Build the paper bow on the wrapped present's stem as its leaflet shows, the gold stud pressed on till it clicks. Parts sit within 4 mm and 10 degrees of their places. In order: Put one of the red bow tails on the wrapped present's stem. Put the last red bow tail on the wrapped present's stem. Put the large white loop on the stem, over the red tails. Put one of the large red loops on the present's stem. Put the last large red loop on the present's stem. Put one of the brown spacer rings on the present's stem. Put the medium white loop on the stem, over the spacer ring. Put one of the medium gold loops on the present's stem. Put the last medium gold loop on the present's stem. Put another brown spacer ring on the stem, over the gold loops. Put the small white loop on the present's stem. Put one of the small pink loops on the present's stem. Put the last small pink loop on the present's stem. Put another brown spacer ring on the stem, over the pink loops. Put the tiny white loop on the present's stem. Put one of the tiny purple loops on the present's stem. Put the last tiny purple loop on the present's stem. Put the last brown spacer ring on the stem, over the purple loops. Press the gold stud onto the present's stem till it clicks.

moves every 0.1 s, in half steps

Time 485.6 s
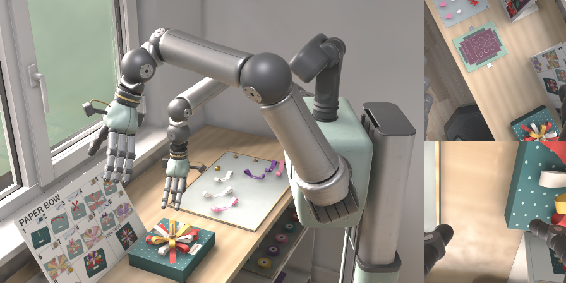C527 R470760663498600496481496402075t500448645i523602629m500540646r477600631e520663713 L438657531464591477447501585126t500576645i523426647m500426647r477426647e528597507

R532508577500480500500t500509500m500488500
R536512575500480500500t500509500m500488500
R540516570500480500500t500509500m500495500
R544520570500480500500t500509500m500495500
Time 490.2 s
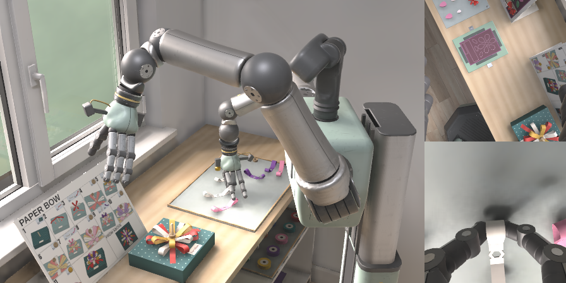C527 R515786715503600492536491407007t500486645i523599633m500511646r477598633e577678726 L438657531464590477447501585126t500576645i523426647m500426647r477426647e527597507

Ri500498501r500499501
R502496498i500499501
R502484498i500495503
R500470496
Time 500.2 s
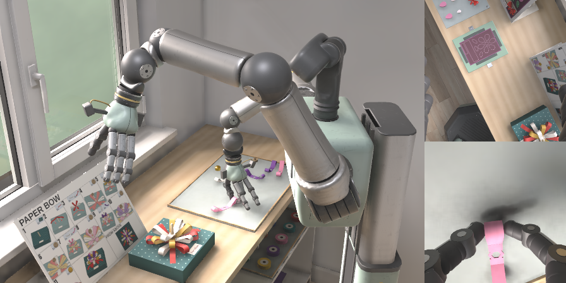C527 R519786697506600493563491423017t500481645i523601630m500516646r477599632e573676727 L438657531464590477447501585126t500576645i523426647m500426647r477426647e527596507

Rt500503499i500500501m500495498
Rt500502500i500500501m500499500r500503497
Rt500503499i500499501m500497499
Rt500501500m500501501
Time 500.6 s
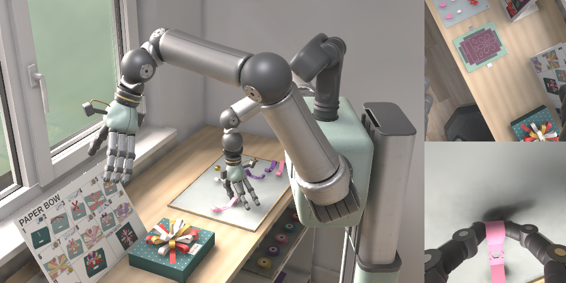C527 R519786697506600493563491423012t500484645i523602630m500513646r477600632e573676727 L438657531464590477447501585126t500576645i523426647m500426647r477426647e527596507

Rt500503500i500501499m500498501
Rt500502499i500499500m500498499r500502498
Rt500501500i500500499m500499500r500503497
Ri500501499
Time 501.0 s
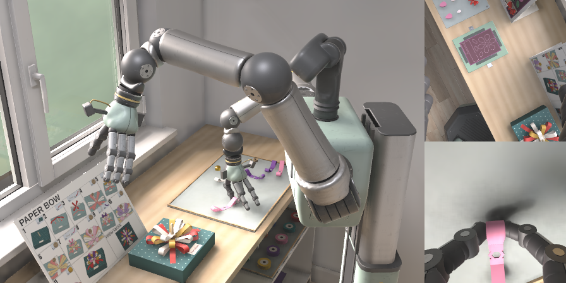C527 R519786697506600493563491423010t500485644i523601630m500513646r477599633e573676727 L438657531464590477447501585126t500576645i523426647m500426647r477426647e527596507

Rt500503500i500499501m500495499r500502498
Rt500503499i500497503m500494498r500499500
Rt500503499i500494505r500498502
Ri500494505m500496499
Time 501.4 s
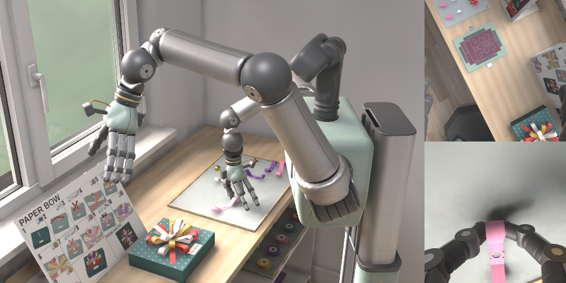C527 R519786697506600493563491423007t500486644i523598632m500511646r477595636e573676727 L438657531464590477447501585126t500576645i523426647m500426647r477426647e527596507

Ri500494505
R502490500t500503499i500494504r500500499
R502476500i500494504
R489458491500498500500i500495503
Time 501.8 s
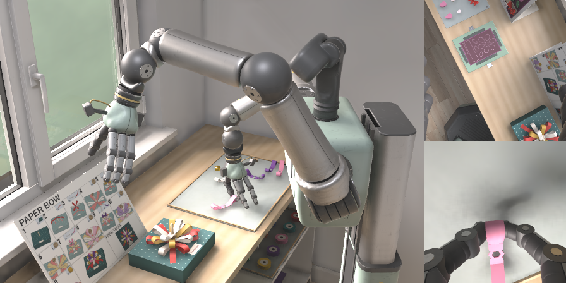C527 R519784697506600493563491423007t500486644i523592637m500511646r477593637e575676727 L438657531464591477447501585126t500576645i523426647m500426647r477426647e527596507

R465442476500492500500i500497502r500502499
R433438459500476500500t500504499m500495498
R410450445502456498500i500497502r500502498
R396456431502440498500i500497502m500494498
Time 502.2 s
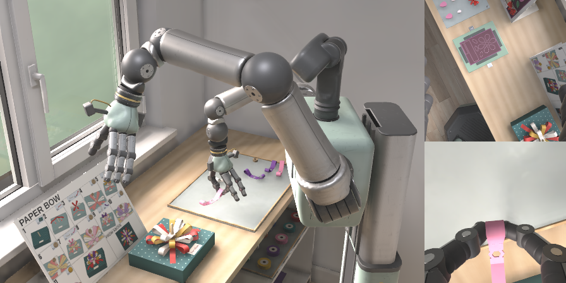C527 R503771687507600495580491441007t500486645i523588640m500510646r477593637e560675727 L439657531464590477447501585126t500576645i523426647m500426647r477426647e527597507

R395460423502432500500i500497502r500498501e348478472 Le498500504
R405460420500430500500i500497502r500495503e359466457
R408448415500428500500t500504498r500494504e363442446
R418446412502430500500e372430431
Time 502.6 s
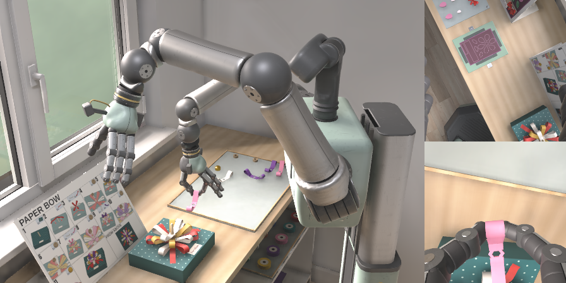C527 R482762671509600501599491489006t500486644i523585642m500510646r477588640e529667718 L438657531464590477447501585126t500576645i523426647m500426647r477426647e528597507

R420450408502430502500r500495503e383430418
R425458400500428502500e391444407
R430464391500428502500e402444398
R444474393500440502500e419452398
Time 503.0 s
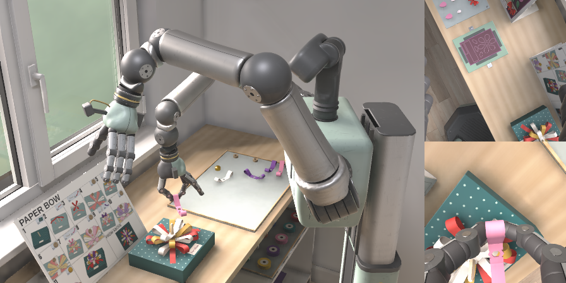C527 R465753649507600506591491541006t500486644i523585642m500510646r477585642e506653699 L438657531464590477447501585126t500576645i523426647m500426647r477426647e528596507

R455480400500454502500
R474492424500472502500
R487506451500486502500
R493510477
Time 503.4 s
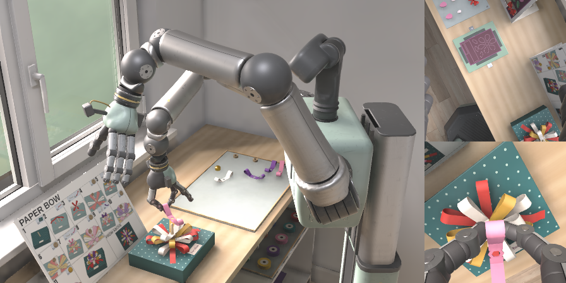C527 R459753634505599509582491557006t500486644i523585642m500510646r477585642e495649683 L438657530464591477447501585126t500576645i523426647m500426647r477426647e528596507

hold
R502500498498500500500
hold
hold
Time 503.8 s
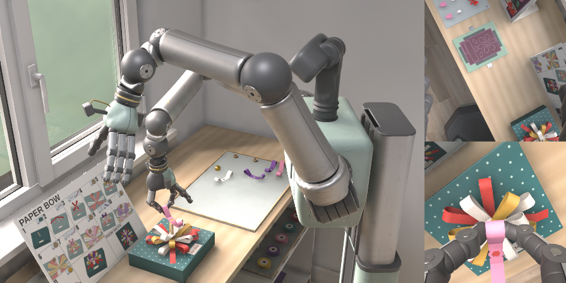C527 R459753634505600508582491557006t500486644i523585642m500510646r477585642e494650683 L438657531464590477447501585126t500576645i523426647m500426647r477426647e528596507

R502502500498500498500
R500506500498498498500
R500506500496498498500
R500506498496498498500
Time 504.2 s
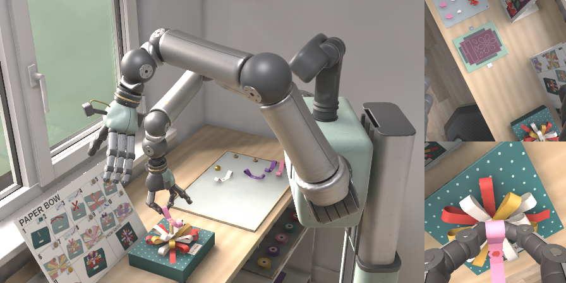C527 R459755634507600506581491558006t500486644i523585642m500510646r477585642e494651683 L438657530464591477447501585126t500576645i523426647m500426647r477426647e528596507

R500508498498498498500
R502512500
R502512500
R502512500
